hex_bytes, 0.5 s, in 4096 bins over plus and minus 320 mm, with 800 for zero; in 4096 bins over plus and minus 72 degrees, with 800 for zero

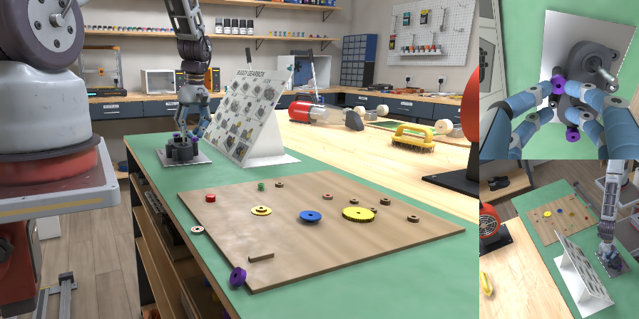R -147 209 1065, -8 100 6, -87 -4 -50, 12, tips 19 -14 147, 18 14 146, -18 15 146, -18 -15 146. Base. Camera 289, 0 27 96, 100 0 0

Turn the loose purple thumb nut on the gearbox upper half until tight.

8267AD7FD8817E1D8CF187FF8097FB80080C8008007DC80180082D801800800800
